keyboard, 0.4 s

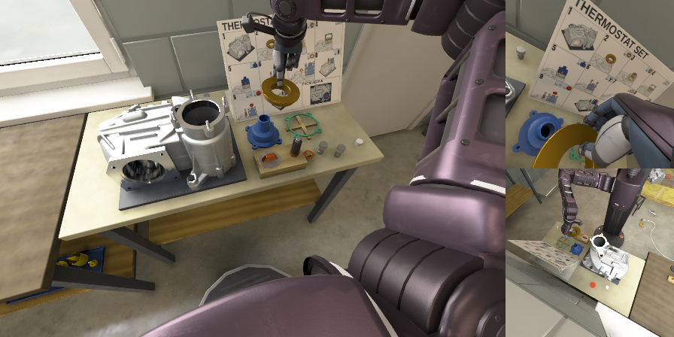R 66 309 471, -1 97 -24, 14 23 96, 11, tips 9 26 104, 21 48 104, 5 51 105, -9 36 47, -18 35 43. Base. Head -20 57. Camera 1224, 0 84 55, 100 0 0

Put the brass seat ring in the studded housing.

> a64 r49 s25 e1 l1 x11 thumb 2 -1 1 index 0 -2 -1 middle 0 -1 -1
